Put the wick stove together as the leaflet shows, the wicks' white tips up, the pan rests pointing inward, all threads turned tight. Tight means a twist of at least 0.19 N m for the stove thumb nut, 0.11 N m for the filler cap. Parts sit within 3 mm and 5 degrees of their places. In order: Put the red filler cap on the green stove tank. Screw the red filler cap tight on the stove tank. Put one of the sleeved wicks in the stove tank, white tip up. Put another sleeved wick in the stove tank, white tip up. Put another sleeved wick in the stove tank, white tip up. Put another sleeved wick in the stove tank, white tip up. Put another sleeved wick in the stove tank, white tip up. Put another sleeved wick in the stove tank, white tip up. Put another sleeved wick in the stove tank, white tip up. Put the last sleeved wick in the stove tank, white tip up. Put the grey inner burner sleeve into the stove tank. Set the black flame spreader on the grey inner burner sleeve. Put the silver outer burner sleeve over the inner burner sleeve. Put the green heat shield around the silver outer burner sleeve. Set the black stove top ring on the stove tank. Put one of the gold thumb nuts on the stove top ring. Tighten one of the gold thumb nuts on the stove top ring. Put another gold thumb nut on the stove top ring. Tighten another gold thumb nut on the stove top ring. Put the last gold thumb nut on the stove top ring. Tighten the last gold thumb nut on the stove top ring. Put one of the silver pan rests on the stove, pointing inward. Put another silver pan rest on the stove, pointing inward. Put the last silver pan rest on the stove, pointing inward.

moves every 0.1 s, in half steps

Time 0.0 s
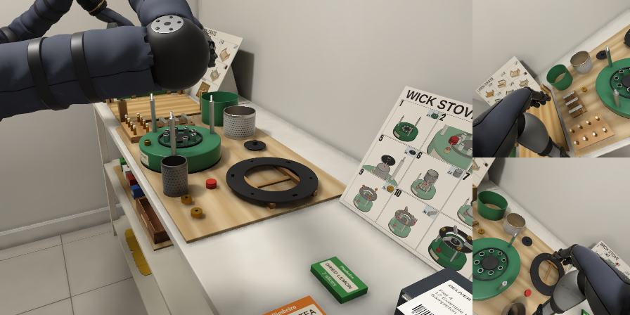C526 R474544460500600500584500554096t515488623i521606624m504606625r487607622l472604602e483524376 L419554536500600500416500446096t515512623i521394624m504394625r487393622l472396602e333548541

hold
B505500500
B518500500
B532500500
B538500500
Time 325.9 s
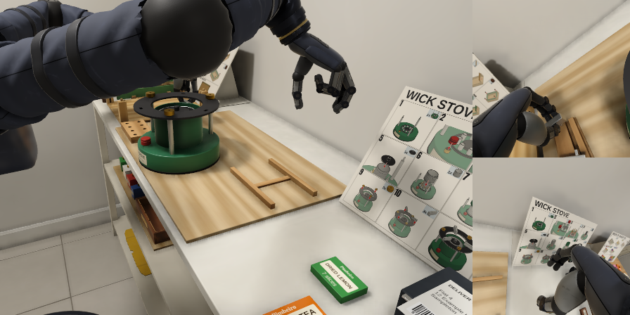C526 R543555425500600501599500488056t515511624i524582625m506582626r490540566l479539560e491513351 L462593552500600500416500446007t515464624i523442625m506442625r490460559l479460554e362528550

L511406463500492500500
L516414447500490500500
L522424433500488500500r499499499l500499499e535454487
L523438422500486500500
L527450414503484500500
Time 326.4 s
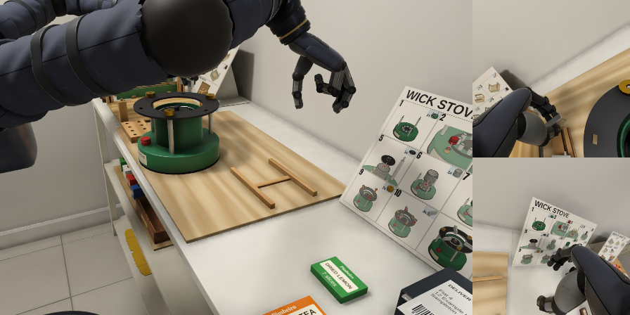C526 R543555425500600501599500488056t515511624i524582625m506582626r490540566l479539560e491513351 L467572535501600501422501437007t515464624i523442625m507442625r490458557l478458552e369517548

L529464408503484500500r500499499l500500499
L530474404500484500500e574466467
L528484403500482500500e579464458
L529490401500482500500
L531498399500482500500
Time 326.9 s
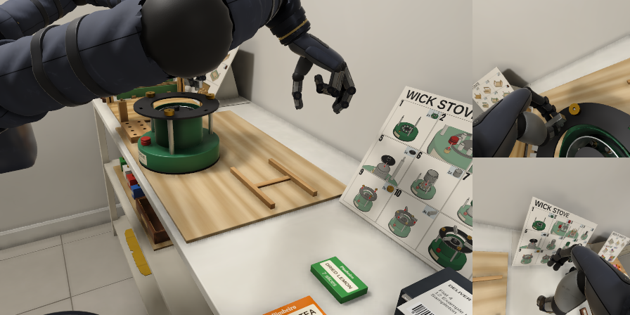C526 R543555425500600501599500488056t515511624i524582625m506582626r490540566l479539560e491513351 L475567508502600502434502425007t515464624i523442625m507442625r490457556l478459551e390509538

L529504401501482498500
L528510403501484498500e583490433
L526514409500484500500e576492430
L521512428500486500500
L514510450500492500500
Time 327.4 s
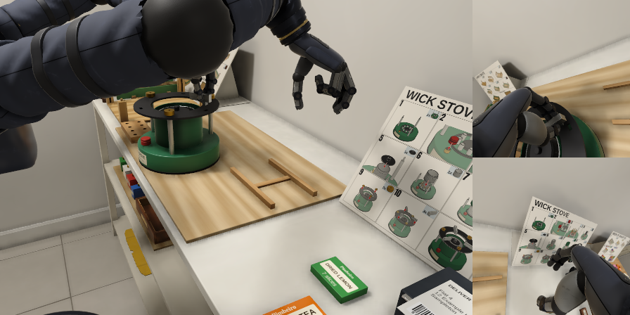C526 R544555424500600501599500488056t515511624i524582625m506582626r490540566l479539560e491513351 L483570485502600503446504416007t515464624i523442625m507442625r490457556l478459551e412507521

L507506475500496500500
hold
hold
hold
L497504500500502500500
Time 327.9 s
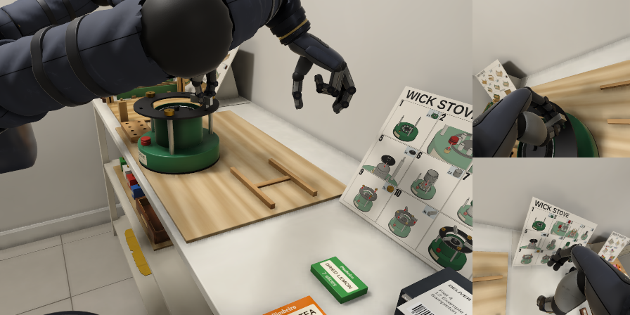C526 R543555425500600501599500488056t515511624i524582625m506582626r490540566l479539560e491513351 L483570483502600503446504416007t515464624i523442625m507442625r490457556l478459551e414507518

L497508500
L497508500
L497508500
L500506500
L500506500
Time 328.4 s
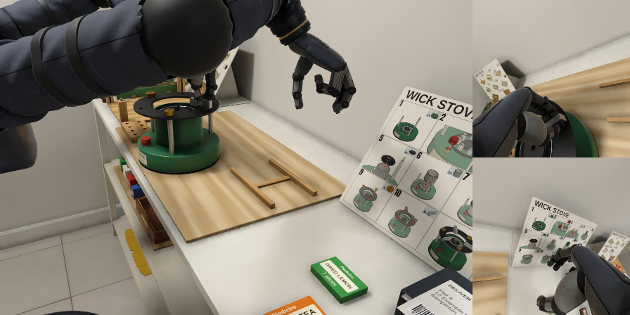C526 R543555425500600501599500488056t515511624i524582625m506582626r490540566l479539560e491513351 L483572483502600503446504416007t515464624i523442625m507442625r490457556l478459551e414508518

hold
hold
hold
L500506500
L500510500
L500508500
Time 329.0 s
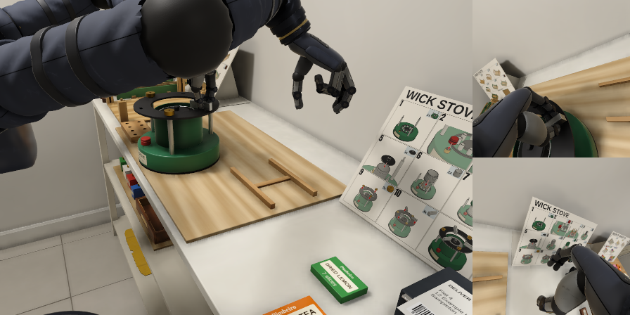C526 R543555425500600501599500488056t515511624i524582625m506582626r490540566l479539560e491513351 L483574483502600503446504416007t515464624i523442625m507442625r490457556l478459551e415509519

hold
hold
Lt501489497i499505499m499506498
L500498500t500496499i500502499m500502499
Lt500501500i500499500m500499500
Lt500502500i500498500m500498500
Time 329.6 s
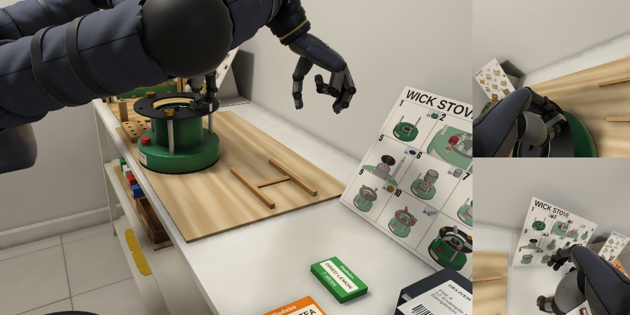C526 R543555425500600501599500488056t515511624i524582625m506582626r490540566l479539560e491513351 L483574483502600503446504416010t515466625i524441625m506441626r490457556l478459551e415510518

L500496500t500503500i500497500m500497500
L500492500t500504500i500496500m500496500
L499478502m500495500r500500503l500501504
L499466502r500501504l500501503
L500460500i500499500r500502507l501502506
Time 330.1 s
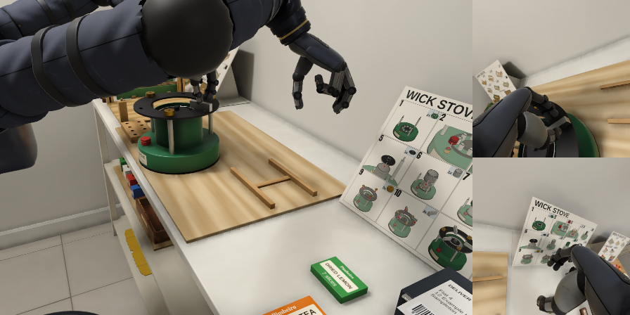C526 R543555425500600501599500488056t515511624i524582625m506582626r490540566l479539560e491513351 L483569483502600503446504416019t515470625i524436625m506435626r490458559l478460554e414508519

L498462499r500501504l501500503e491476495
L498476499r500499503l500500503
Lr500500502l500500502
Lr500500502l501501503
Ll501500501
Lr500500501l500500501
Lt500505501i500494502m500504497
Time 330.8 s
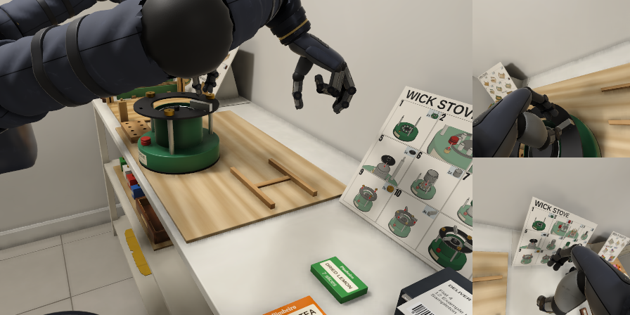C526 R543555425500600501599500488056t515511624i524582625m506582626r490540566l479539560e491513351 L483565483502600503446504416020t515470625i524436625m506435626r490459565l479461559e413504518

Lt500517502i498480503m499516485
Lt500531501i496469501m499521468r500501501
Lt500534497i493468496m499513461
Lt500525496i494479495m501505467
Li496491497m501500483
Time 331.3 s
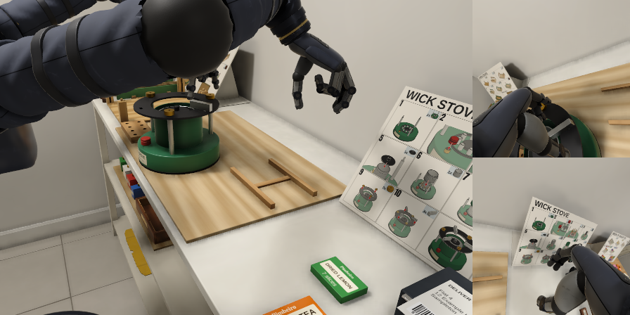C526 R543555425500600501599500488056t515511624i524582625m506582626r490540566l479539560e491513351 L483565483502600503446504416065t515508624i517400626m505456581r490460566l478461560e413504518

Lm501500493
Li499497499
L498498503500504500500t500496501i499504501
L489488517500516500500t500488501i499511501
L480480535500532500500t500492501i500509501
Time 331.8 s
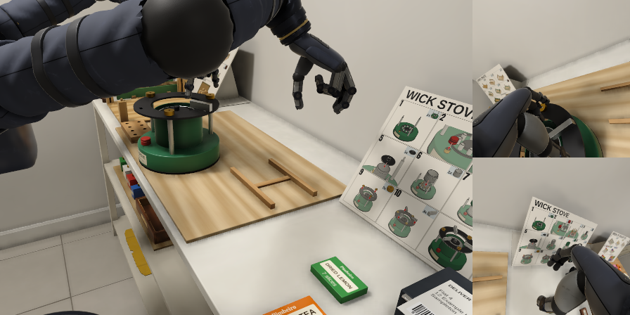C526 R544555424500600501599500488056t515511624i524582625m506582626r490540566l479539560e491513351 L482564484502600503441504419063t515507624i515401625m506456574r490460566l478461560e410504520

L468482554500548500500t500494500i500505500
L459488565499558502500t500498500
L457496568499562502500t500493501i500506501m500500499r500500499l501500499e392526583
L458502566499564502500t500497500i500502500m500500499r500500499l501500500e388532572
L458506566499564502500t500495500i500505500
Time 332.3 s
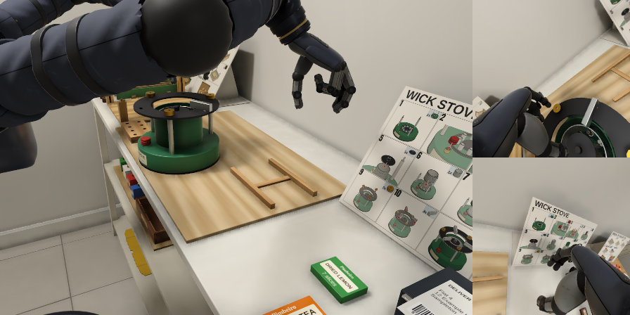C526 R543555425500600501599500488056t515511624i524582625m506582626r490540566l479539560e491513351 L471561501502600502408502460050t515498625i515409626m506456574r490460566l479461559e384509541

L460510568500562500500t500501500i500498500m500500501r500500501
L460514568500562500500i500498500
L460518568499564502500
L460522568499564502500
L460526568502564501500
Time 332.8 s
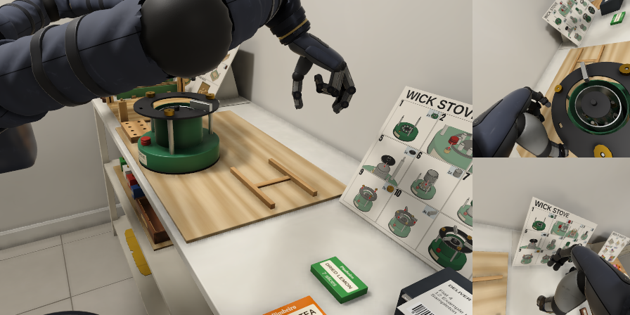C526 R543555425500600501599500488056t515511624i524582625m506582626r490540566l479539560e491513351 L460565519502600499402502519052t515499625i515408626m506456575r490460566l479461560e360523550

L458534566502564501500
L459540565502564501500e479530504
L461548566500562500500
L462558564502562501500
L463572560502558501500
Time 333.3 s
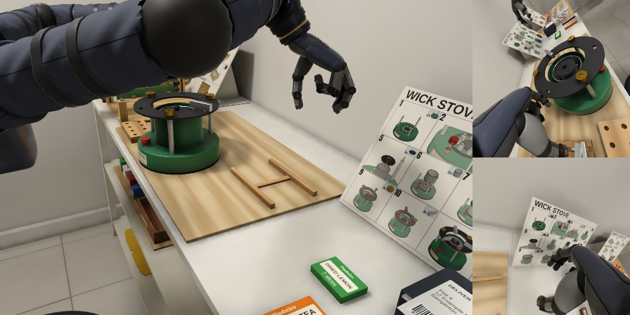C526 R543555425500600501599500488056t515511624i524582625m506582626r490540566l479539560e491513351 L449577537501600500429501570052t515499625i515408626m506456575r490460566l479461560e355533551

L469584552502552501500
L476592540502540501500
L483592528502528501500e520530498
L490578515503516500500e514520498
L495556506
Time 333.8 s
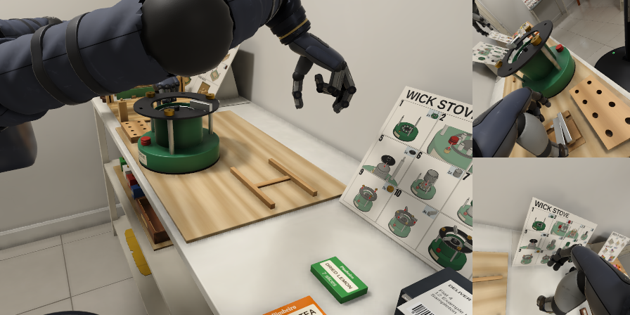C526 R543555425500600501599500488056t515511624i524582625m506582626r490540566l479539560e491513351 L443601547500600500456500590052t515499625i515408626m506456575r490460566l479461560e360542551

L497528500500502500500
hold
L500500500
hold
L500502500
L500510497
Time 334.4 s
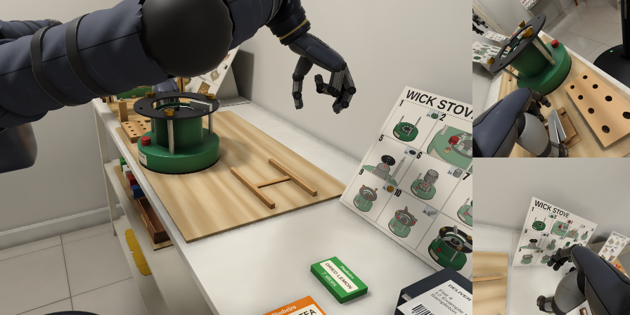C526 R543555425500600501599500488056t515511624i524582625m506582626r490540566l479539560e491513351 L443605547500600500457500590052t515499625i515408626m506456575r490460566l479461560e361543551

L500520497
L500522497
L500518500
L500510500
hold
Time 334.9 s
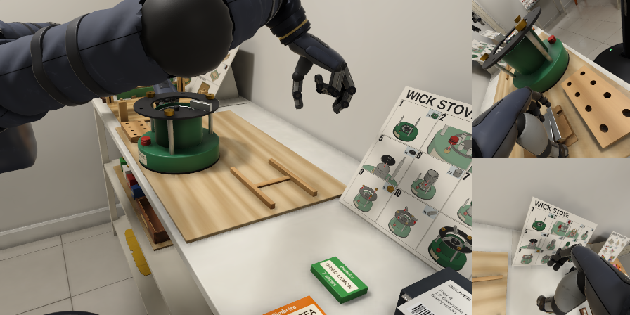C526 R543555425500600501599500488056t515511624i524582625m506582626r490540566l479539560e491513351 L443609547500600500457500590052t515499625i515408626m506456575r490460566l479461560e361545551

hold
Lt500498500i500503500
Lt500497500i500504500
L500500500i500504500
Lt500497500i500504500
Lt500497500i500504500
Lt500497500i500504500
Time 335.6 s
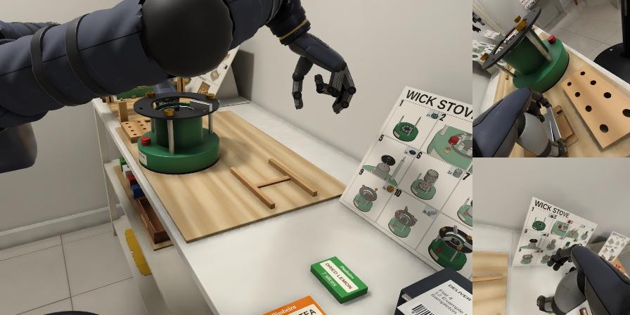C526 R543555425500600501599500488056t515511624i524582625m506582626r490540566l479539560e491513351 L443610547500600500457500590044t515494625i515415626m506456575r490460566l479461560e361545551

Lt500497500i500504500
Lt500497500i500504500
Lt500502500i500499500
Lt500495500i501506500m500500499r500500499l500500499
Lt500488499i501513499m500500497r500500497l500500497
Lt500483499i501517498
L500498500t501484499m500500497r500500497l501500497
L500490500t501481498i501518497m500500497r500500497
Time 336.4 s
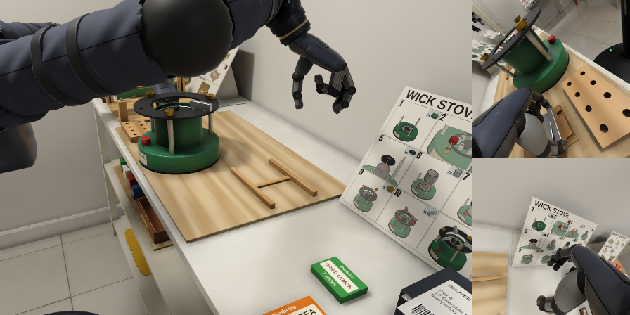C526 R543555425500600501599500488056t515511624i524582625m506582626r490540566l479539560e491513351 L443610547500600500457500590040t515492625i515418625m506456571r490460563l479461557e361545551

L500480500m500500497r500500497l501500498
L500476500i502518498m500500497r500500497l500500498
L500476500m500500497r500500497l500500498
L500476500
L500478500m500500497r500499498l500499498
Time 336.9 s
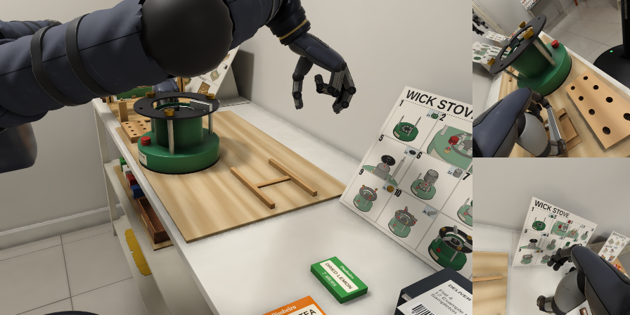C526 R543555425500600501599500488056t515511624i524582625m506582626r490540566l479539560e491513351 L443604546500600500457500590039t515491624i515418625m506456567r490460559l479460553e361543551

L500486500
Lm500500497r499499498
hold
Lm500499498r500499499l500499499
L498496499
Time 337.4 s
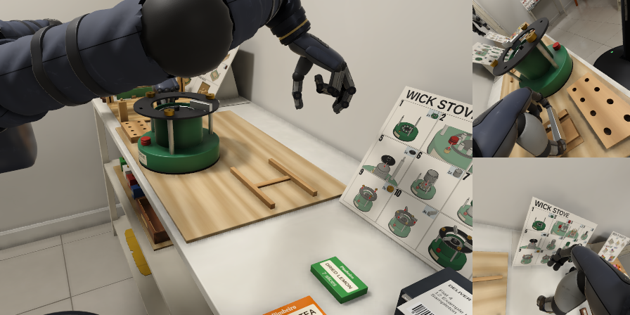C526 R543555425500600501599500488056t515511624i524582625m506582626r490540566l479539560e491513351 L443602547500600500457500590039t515491624i515418625m506456563r490459557l479459552e360543551

L500474497500494500500
L505450494500484500500r499498499e483474502
L511434486502464501500
L513430477502446501500
L515440474500438500500
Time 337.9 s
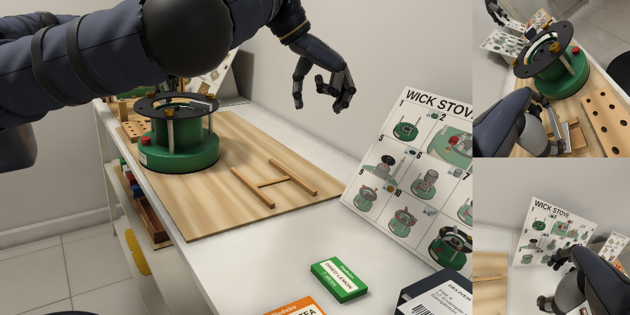C526 R543555425500600501599500488056t515511624i524582625m506582626r490540566l479539560e491513351 L445589544499600501435499576040t515491624i515418625m506455562r490457556l478458551e354537551

L517452472498436499500
L518460474500436500500
L518466474500436500500e484474498
L518470474500436500500e491474498
L517472472500436500500e501476498
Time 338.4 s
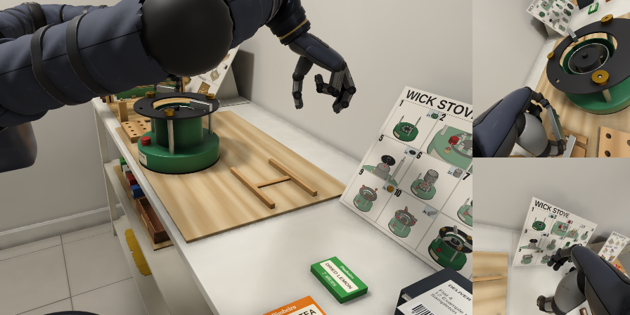C526 R543555425500600501599500488056t515511624i524582625m506582626r490540566l479539560e491512351 L450578537499600501403499526040t515491624i515418625m506455562r490457556l478458551e348531551

L517476472497436500500e515472497
L518478474497434500500e524476499
L520478475500434500500e537478498
L518480474500436500500t502482499e549472495
L518484474499436502500e559468493
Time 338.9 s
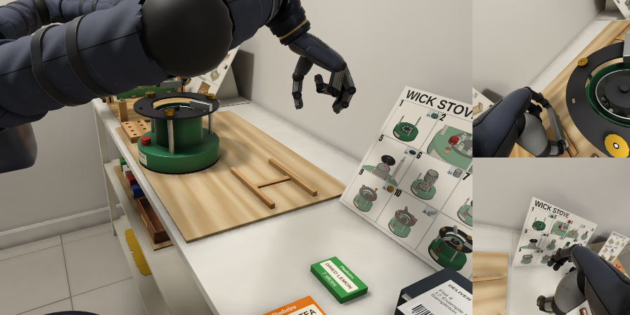C526 R543555425500600501599500488056t515511624i524582625m506582626r490540566l479539560e491513351 L454572529499600499406499465040t515491624i515418625m506455562r490457556l478458551e356524550

L518484474499434502500
L518486474500434500500
L518488474500436500500
L518490474499436502500e582470473
L518492474499436502500e586472465
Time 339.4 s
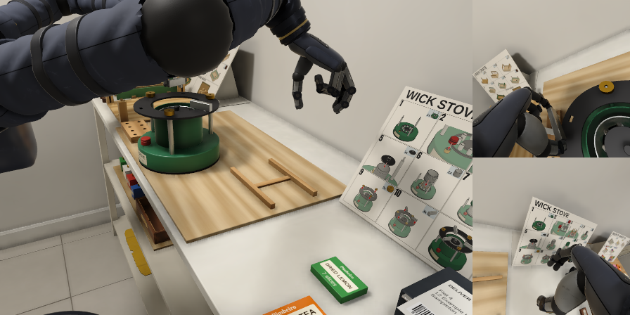C526 R543555425500600501599500488056t515511624i524582625m506582626r490540566l479539560e491513351 L459569522499600498443498418040t516492625i515418625m506455562r490457556l478458551e377516546

L518494474499436502500e582480463
L517498475500436500500e578488462
L514506478500444500500e568490462
L512514481499456502500e551480464
L506510489500474500500e529484477
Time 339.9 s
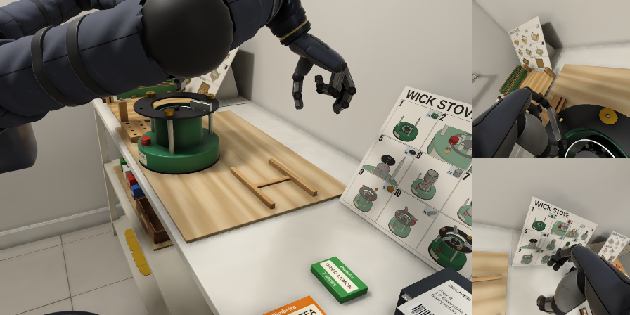C526 R543555425500600501599500488056t515511624i524582625m506582626r490540566l479539560e491513351 L464570516500600497494497400040t516492625i515418625m506455562r490457556l478458551e395511536

Le509494492
hold
hold
L499504502498502499500
L496506502497504498500
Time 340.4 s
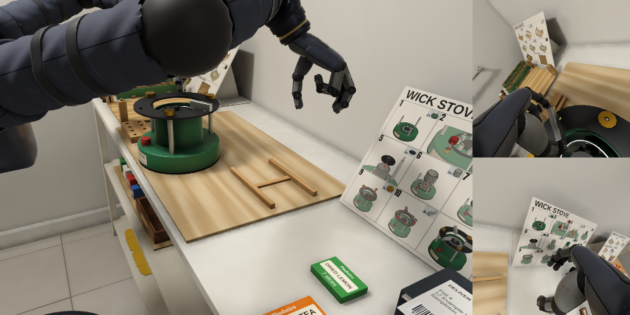C526 R543555425500600501599500488056t515511624i524582625m506582626r490540566l479539560e491513351 L464570516501600497498497400040t516492625i515418625m506455562r490457556l478458551e396511535

L496508502497504498500
L496508502
L500506500
L501506498
hold
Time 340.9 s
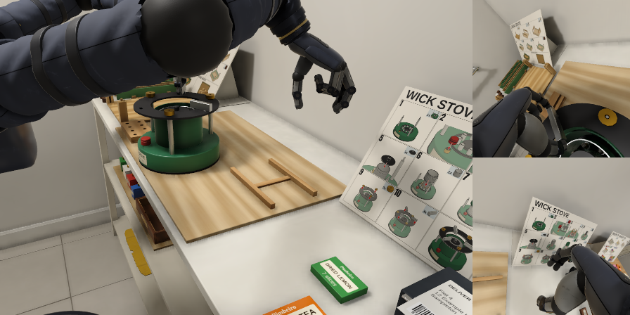C526 R543555425500600501599500488056t515511624i524582625m506582626r490540566l479539560e491513351 L464572516502600496496496400040t516492625i515418625m506455562r490457556l478458551e395512536

hold
hold
L499504502
L500510500
L500508500
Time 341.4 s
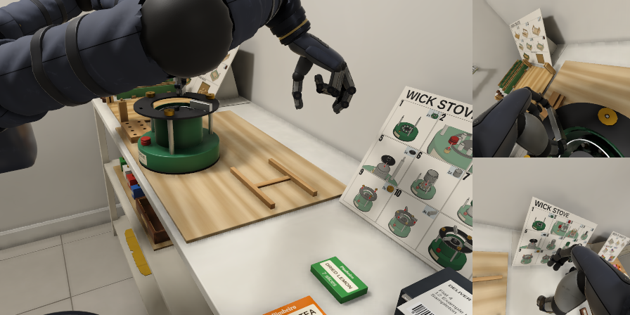C526 R543555425500600501599500488056t515511624i524582625m506582626r490540566l479539560e491513351 L464574516502600496496496400040t516492625i515418625m506455562r490457556l478458551e395513537

hold
hold
Lt500486499i501514499
Lt500495500i500505500
L500498500t500501500i500499500
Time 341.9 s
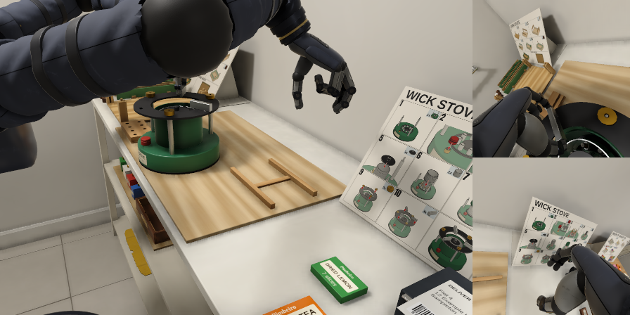C526 R543555425500600501599500488056t515511624i524582625m506582626r490540566l479539560e491513351 L464574516502600496496496400041t516492625i515418626m506455562r490457556l478458551e395513537

Lt500502500i500498500
L500496500t500503500i500497500
L500492500t500504500i500496500
L499476502t500506500i500492500m500501505r500502504l500500503
L495464506501498496500t500503500m500502507r500501503l500501503
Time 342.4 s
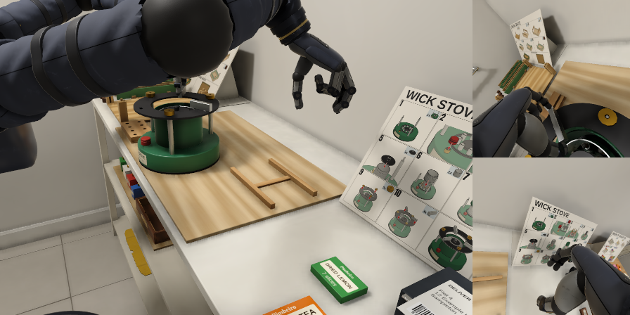C526 R543555425500600501599500488056t515511624i524582625m506582626r490540566l479539560e491513351 L464571516502600496496496400049t516497625i515411626m506456563r490458557l478459552e395512537

L481468528501490483500m500501509r500502506l501502506e455484518
L465484554502482468500m500500506r500500504l500501503
L454510575505478458500m500499504r500500504l500500503
L447536583506476454500m500500502r500500502l500500502
L450558580506476457500t499500500r500500502
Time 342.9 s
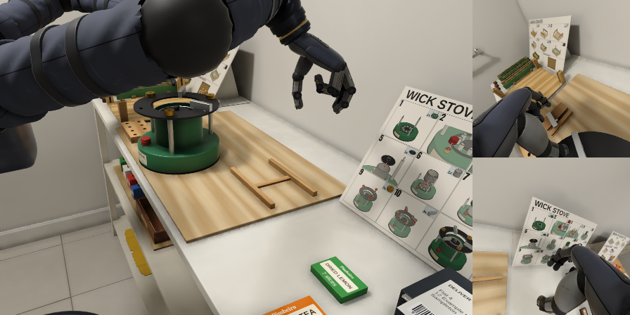C526 R543555425500600501599500488056t515511624i524582625m506582626r490540566l479539560e491513351 L455571531532595502511498401052t516499625i515408626m506456573r490459564l478460558e374515546

L456572569508478461500m500500501r500500502e422556528
L463584557509482466500l501500501e440554519
L470590548509484472500r500501501e459560513
L477596536507488478500e475574509
Re500500500 L485598526505492484500l500501501e483584505
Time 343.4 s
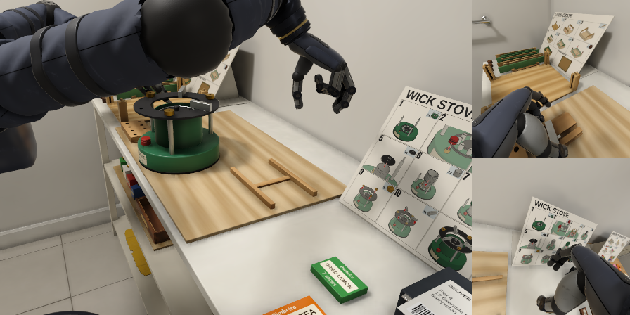C526 R543554425500600501599500488056t515511624i524582625m506582626r490540566l479539560e491513351 L447593547557581516527499404052t515499625i515408626m506456574r490460566l479460559e359533551

L490580515503494492500e492570501
L495556506502498497500e497552498
L500528500501500498500e498526499
Le501510498
hold
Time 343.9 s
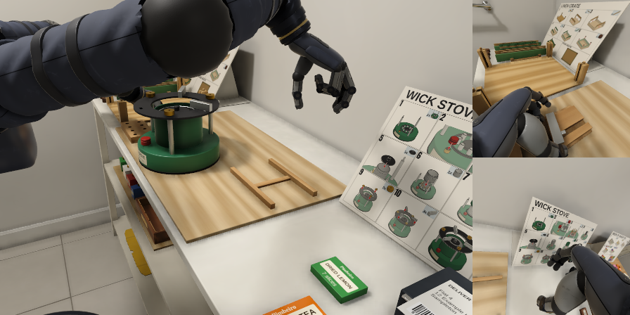C526 R543555425500600501599500488056t515511624i524582625m506582626r490540566l479539560e491513351 L446606549560578518529500404052t515499625i515408626m506456574r490460566l478461560e358544551

hold
L498512499500498500500
L497522498500496500500
L498522499e501520498
L500518500e496520499
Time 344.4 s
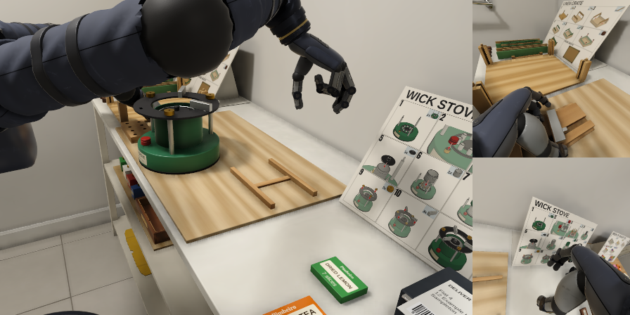C526 R543555425500600501599500488056t515511624i524582625m506582626r490540566l479539560e491513351 L445610549560578519531500405052t515499625i515408626m506456574r490460566l478461560e359547551

Le496514499
L500502500
hold
hold
Lt500496500i500504500
hold
